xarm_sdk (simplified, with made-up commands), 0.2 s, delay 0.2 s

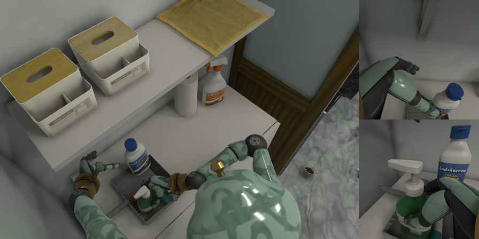R 386 49 87, -8 68 -73, 99 12 0, 43, tips 12 10 105, 18 64 105, 3 66 105. L 501 109 253, 24 -75 -62, -88 -43 19, 81, tips 13 10 103, 18 -89 104, 3 -90 105. Camera 61 116 1014, 47 -30 -83, -56 -83 -2
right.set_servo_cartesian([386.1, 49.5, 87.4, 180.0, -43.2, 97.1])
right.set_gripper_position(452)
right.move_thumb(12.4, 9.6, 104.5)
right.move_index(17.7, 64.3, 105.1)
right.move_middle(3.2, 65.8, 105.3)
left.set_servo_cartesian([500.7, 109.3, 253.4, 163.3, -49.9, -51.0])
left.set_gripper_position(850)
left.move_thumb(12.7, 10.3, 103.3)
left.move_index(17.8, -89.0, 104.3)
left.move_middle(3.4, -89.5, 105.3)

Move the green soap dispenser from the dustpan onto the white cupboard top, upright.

right.set_servo_cartesian([386.2, 49.7, 119.6, 179.4, -43.1, 97.0])
right.set_gripper_position(293)
right.move_thumb(14.6, 33.6, 100.4)
right.move_index(17.0, 48.9, 102.1)
right.move_middle(3.5, 56.4, 102.9)
left.set_servo_cartesian([500.5, 109.4, 253.4, 163.4, -49.9, -51.0])
